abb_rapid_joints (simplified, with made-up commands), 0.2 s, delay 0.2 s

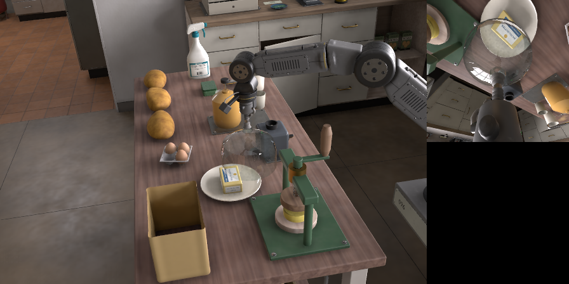R joints 31 44 5 57 -4 80 102, 590 -283 209, -1 0 -100, 79 -61 -1, 0. Torso joints 512. Camera 808 885 908, -8 -84 -53, -99 14 -8
MoveAbsJ [30.7,43.6,5.3,57.3,-3.7,80.0,101.6], v10, fine, tool0;
g_MoveTo 0.0;
Set_torso [512.4];

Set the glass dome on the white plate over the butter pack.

MoveAbsJ [26.5,59.0,4.6,30.2,-4.0,91.1,103.6], v600, fine, tool0;
